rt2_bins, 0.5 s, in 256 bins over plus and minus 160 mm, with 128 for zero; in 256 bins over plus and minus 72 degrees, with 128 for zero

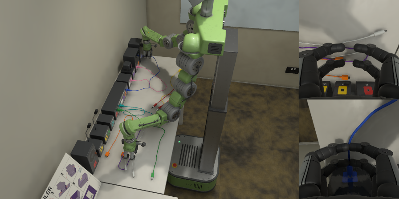R 505 -518 888, -7 0 -100, 2 100 0, 0, tips 18 -6 131, 18 6 131, -18 8 131, -18 -8 131. L 348 525 926, 1 0 -100, 0 100 0, 14, tips 19 15 130, 18 -15 130, -18 -16 130, -18 15 130. Base. Camera -20 1357 2249, 20 -69 -70, -97 -24 -4

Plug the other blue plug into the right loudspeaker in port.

0 131 128 127 128 128 128 255 128 128 128 128 128 128 128 128 128 128 128 128 128 128 128 128 128 128 226 128 128 128 128 128 128 128 128 128 128 128 128 128 128 128
